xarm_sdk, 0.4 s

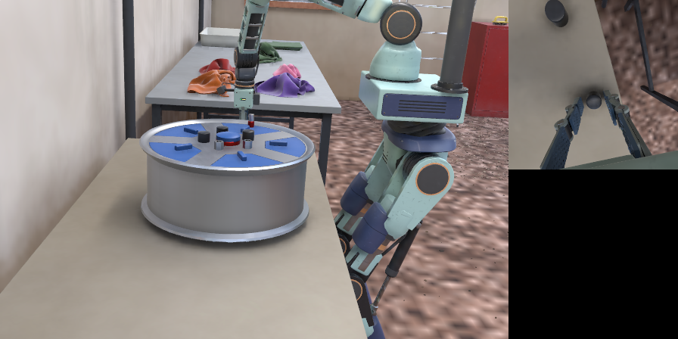R 435 -299 28, -2 0 -100, -6 -100 0, 44. Base. Camera 410 1549 567, -1 -94 -33, -100 -1 5
arm.set_servo_cartesian([435.0, -298.6, 28.2, 179.8, 0.9, -3.5])
arm.set_gripper_position(270)
base.move(0.0, 0.0, 0.0)

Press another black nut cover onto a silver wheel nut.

arm.set_servo_cartesian([434.7, -298.8, 28.2, 179.6, 0.7, -3.6])
arm.set_gripper_position(13)
base.move(0.0, 0.1, 0.0)
